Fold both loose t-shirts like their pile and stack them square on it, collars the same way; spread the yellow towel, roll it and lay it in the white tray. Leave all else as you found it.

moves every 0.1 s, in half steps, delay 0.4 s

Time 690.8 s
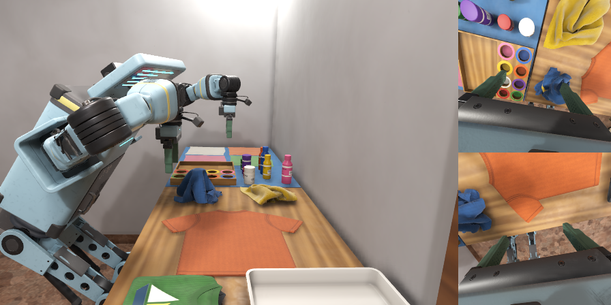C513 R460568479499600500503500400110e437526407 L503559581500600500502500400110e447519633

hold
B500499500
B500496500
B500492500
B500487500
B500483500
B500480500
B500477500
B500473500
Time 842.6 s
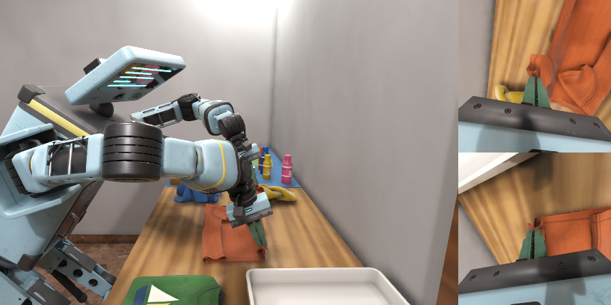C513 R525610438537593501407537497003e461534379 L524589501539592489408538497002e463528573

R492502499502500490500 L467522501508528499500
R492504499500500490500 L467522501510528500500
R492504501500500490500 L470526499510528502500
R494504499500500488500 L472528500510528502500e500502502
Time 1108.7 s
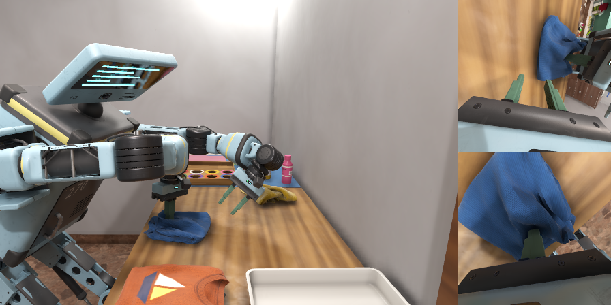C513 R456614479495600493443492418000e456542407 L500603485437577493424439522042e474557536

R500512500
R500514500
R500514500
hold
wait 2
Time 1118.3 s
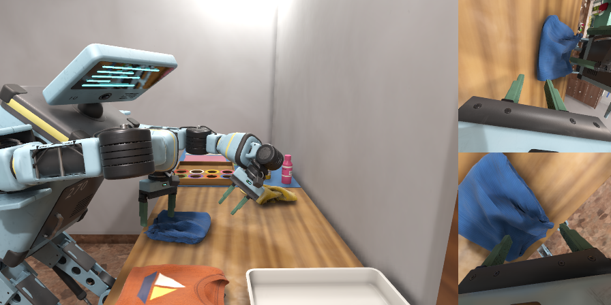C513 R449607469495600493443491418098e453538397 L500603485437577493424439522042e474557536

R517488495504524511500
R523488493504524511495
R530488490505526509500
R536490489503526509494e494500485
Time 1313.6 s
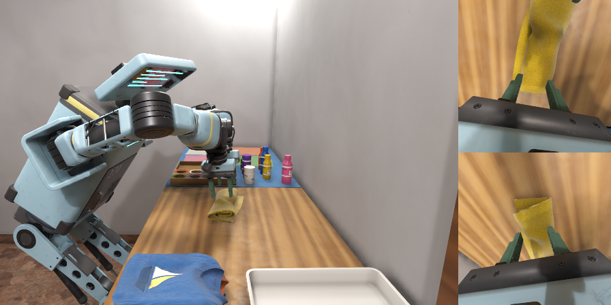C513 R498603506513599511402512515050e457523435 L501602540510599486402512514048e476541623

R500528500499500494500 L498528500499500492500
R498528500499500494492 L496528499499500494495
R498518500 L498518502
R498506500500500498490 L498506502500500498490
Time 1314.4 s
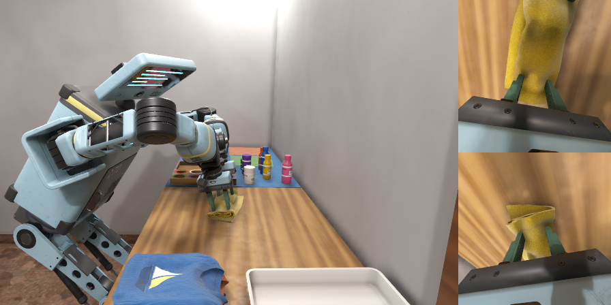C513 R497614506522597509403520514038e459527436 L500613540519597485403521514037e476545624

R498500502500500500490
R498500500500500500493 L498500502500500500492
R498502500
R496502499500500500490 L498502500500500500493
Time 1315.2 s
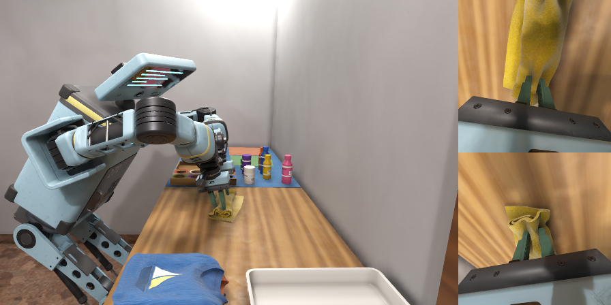C513 R496614506522597510403521514019e458527436 L499613541519597485403521514011e476545624

R498502500500500500494 L500502500500500502495
R500502500500500502495
R500502500500500502495
R500502500500500500495
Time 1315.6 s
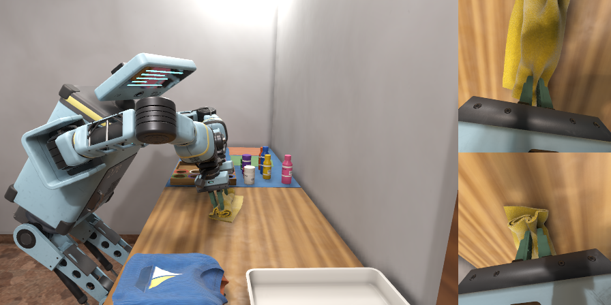C513 R495614506523597509403521514010e458527436 L499613541519597485403521514009e476545624

hold
hold
R496490497500500502500 L498488502
R493478495499500504500e491484495 L497476504501500504500
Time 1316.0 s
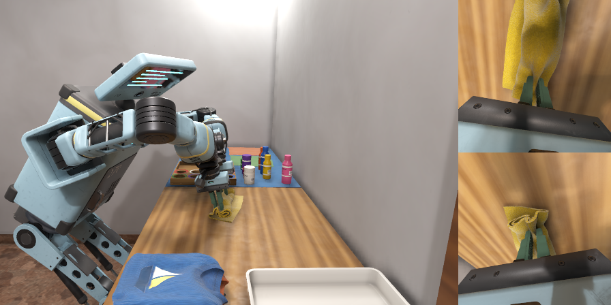C513 R495614506522597509403521514009e458527436 L499613541519597485403521514009e476545624

R491472495501500506500e489482492 L498472502
R492472497501500506500 L498474502501500504500
R494474499501500506500 L498474502501500506500
R494476499501500506500 L498476502501500506500
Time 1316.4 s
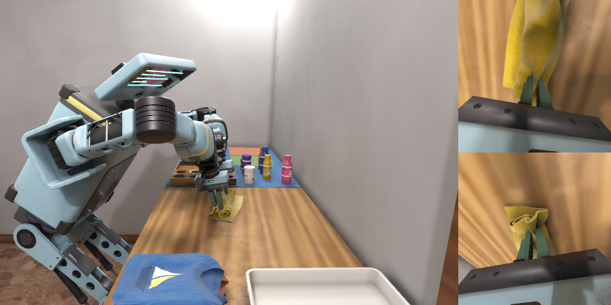C513 R495613506522597509403520514008e458526435 L498612541518597485403520514009e476545625

R494476499501500506500 L498476502501500506500
R494478501501500506500 L496478499501500506500
R496480501501500506500 L496480499501500506500
R498482502501500506500 L494482501501500506500
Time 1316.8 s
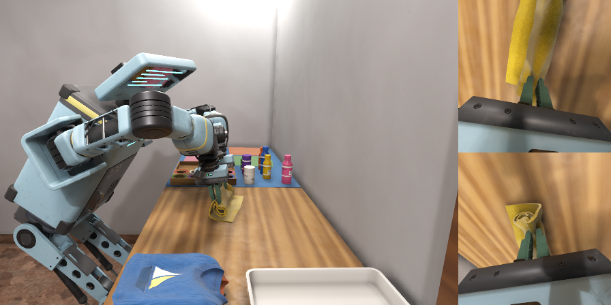C513 R493607505517598510402516514008e456523434 L498606541514598486402516514009e476542625

R498488500
L500496500
hold
hold
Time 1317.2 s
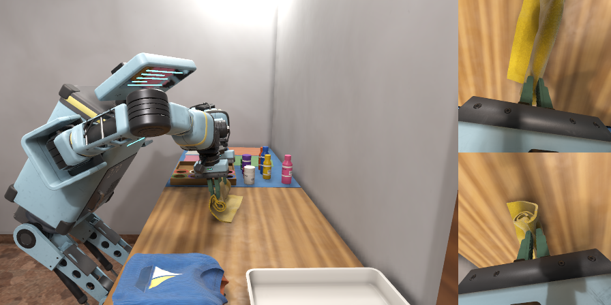C513 R492602505513599511402512514008e455522433 L497601541510599487402512514009e475540625

hold
R492506499 L496504499
R486510500 L492510499
R486512500 L490512498
R488512498 L492512499
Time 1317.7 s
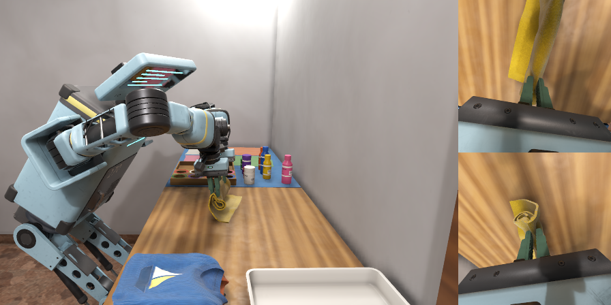C513 R492601505512599511402511514008e455522432 L497600541509599487402511514009e475540625

R490514498500500502500 L494514499500500502500
R494514499499500504500 L494516499499500504500e502502498
R496516501501500506500e503502505 L496516501501500506500
R496516501501500506500e504504503 L496516501
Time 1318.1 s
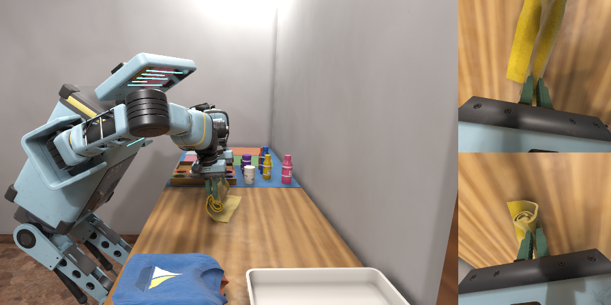C513 R489603505512599511402511514008e455522432 L495602541509599487402511514009e475540625

hold
R500504500 L498504500500500502500
hold
hold
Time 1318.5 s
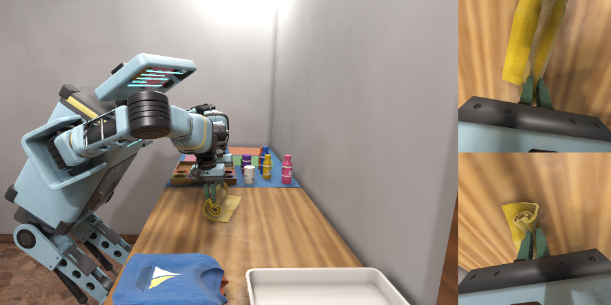C513 R488606505509599511401508514008e455523432 L494605541506599487401508514009e476541624

R506500499502500510500 L508500499501500508500
R512500498503500519500 L517500496503500519500
R517500495503500523500 L521500495503500523500
R517500495503500523500 L521500495503500521500
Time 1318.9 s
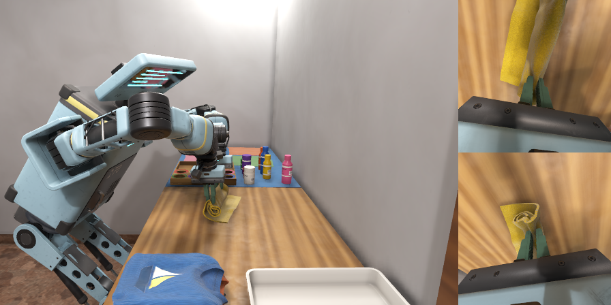C513 R488607505509599511401507514008e456524432 L494606541505599487401507514009e476542624

R517498496505500521500 L519500497503500521500
R517498496505500521500 L519500497503500521500
R519500497503500523500 L521502497505500521500
R517504496503500523500 L519504497505500523500
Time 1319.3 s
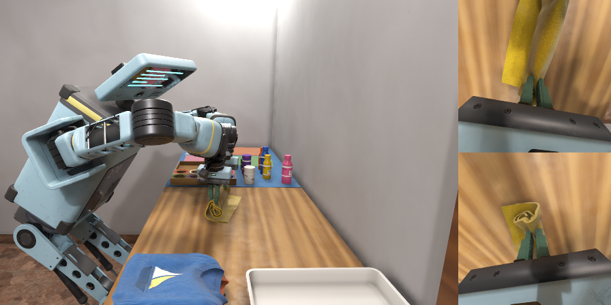C513 R491607504496599513401494514008e457527433 L497606540492599488401494514009e477544621

R517504496503500523500 L519504497503500523500
R517504495505500523500 L519504497503498523500
R517506496505500523500 L519506497505498523500
R517506495503500523500 L519508495505500521500
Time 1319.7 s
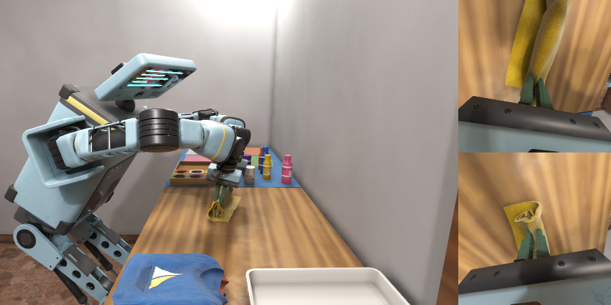C513 R495607504480597515403478514008e460533435 L501606539476597491404478514008e479547615

R517506496501500520500 L517508496503500519500
R515508496501500518500 L517508496504500517500
R513508496504500517500 L517510496504500517500
R515510496504500517500 L517510496504500517500
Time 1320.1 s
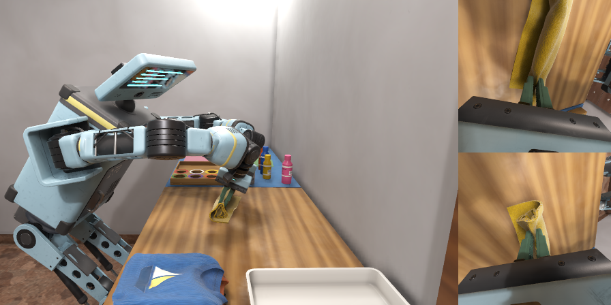C513 R498608503464591518409461513008e464539440 L505608539460591493409461513008e481551606

R515512496501500518500 L517512496504500517500
R513512496502500516500 L512512498502500514500
L506506499501500508500
hold
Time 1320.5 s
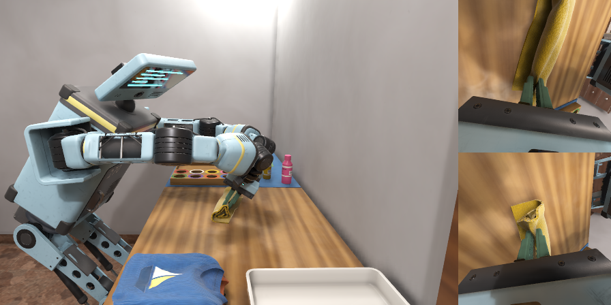C513 R502610502452585520415449512007e467545446 L509609538448585495415449512008e482555595

L500500500
R500500500500500502500
hold
hold
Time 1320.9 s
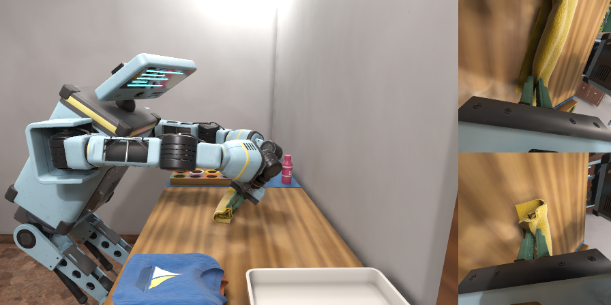C513 R504612501444580521420442511007e469550452 L511611537441581496420442512008e481559584

hold
R496500499500500500510 L496500501500500502510
R492500501 L492500501
R492498501 L492498501
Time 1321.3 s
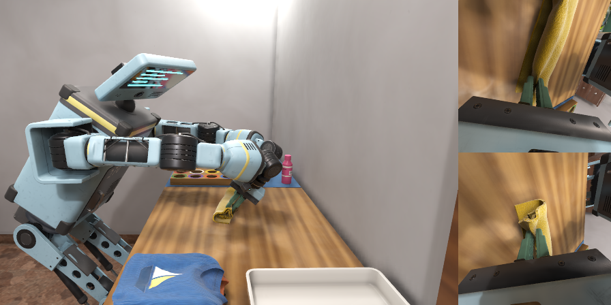C513 R504612501444580521420441512007e469550453 L511611537441581496419442511008e481559584

R494496501500500500508 L494496501500500500508
R496494501 L498494502
R500492500500500498504 L500492500500500498504
R504486499499500492500 L504484499499500492500e502476516
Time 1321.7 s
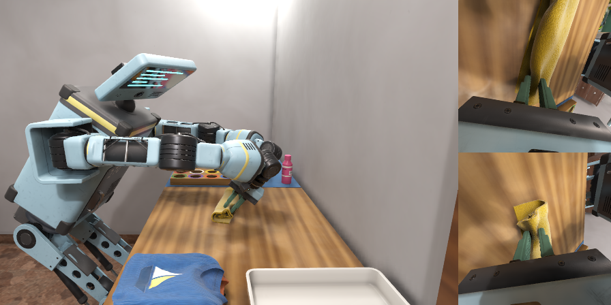C513 R503612501444580520420441512017e469550452 L510611537440580496420441512018e481559585

R508478499498500486504 L508476499498500486504
R508470499497500481500e493462483 L510470500497500481500
R508468499497500481504e491458482 L508470499497500481504
R502472498497500477500e488456476 L504474499497500479500
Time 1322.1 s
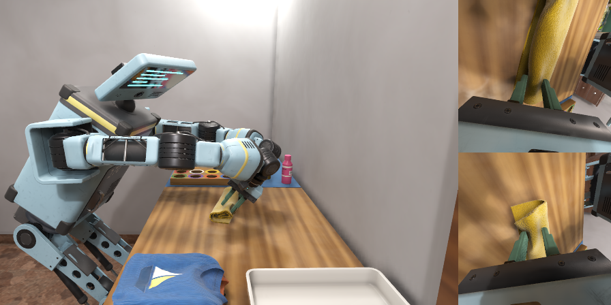C513 R502610501445581520419442512029e468549451 L510610537442581496419442511030e481558587

R496480501496500475504 L498480500496500475504
R491482503496500473500 L492482501496500471500
R486490502496500473504 L485488504496500473504
R486490500496500471500 L486488502496500473500
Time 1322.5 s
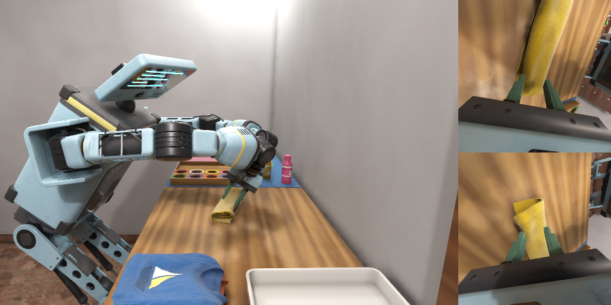C513 R504604501457588519412454513037e467542447 L512604537453588495412454512038e482551593

R486494502496500473503 L486492502496500473503
R486498502496500473500 L486498502496500471500
R488502502494500471503 L488500502494500471500
R488502500495502469500 L488504502494500471500
